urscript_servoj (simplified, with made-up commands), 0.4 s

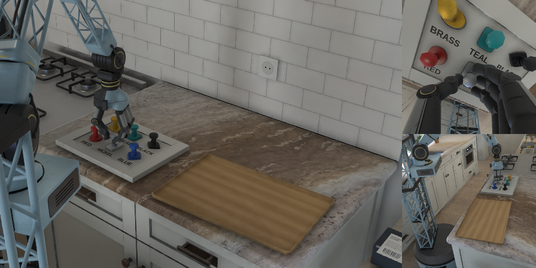R joints -15 46 -14 106 19 30 74, 705 47 984, 0 0 -100, 8 -100 0, 26, tips 0 -24 177, 30 16 176, 0 25 178, -30 16 177. Torso joints 680. Camera -863 -718 1913, 85 25 -47, 29 -96 2
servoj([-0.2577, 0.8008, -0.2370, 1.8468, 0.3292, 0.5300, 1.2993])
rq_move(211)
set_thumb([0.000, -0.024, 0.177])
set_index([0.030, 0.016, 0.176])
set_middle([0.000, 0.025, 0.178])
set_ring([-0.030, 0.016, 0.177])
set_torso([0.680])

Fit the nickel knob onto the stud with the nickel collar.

servoj([-0.4089, 0.8471, -0.4388, 1.8365, 0.5936, 0.5942, 1.9646])
rq_move(236)
set_thumb([0.000, -0.016, 0.174])
set_index([0.030, 0.016, 0.177])
set_middle([0.000, 0.013, 0.175])
